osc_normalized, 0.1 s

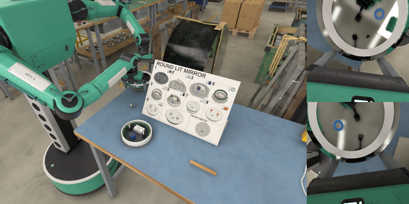R 448 216 68, -5 24 -97, 97 22 0, 110. L 405 396 71, 6 -22 -97, -97 -24 0, 110. Base. Camera 949 -536 686, -35 69 -63, 90 44 -2

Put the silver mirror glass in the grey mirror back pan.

[0.001, -0.065, 0.023, 0.001, -0.002, 0.030, -1.00, -0.015, -0.067, 0.022, 0.013, 0.000, 0.031, -0.99, 0.000, 0.000, 0.000]
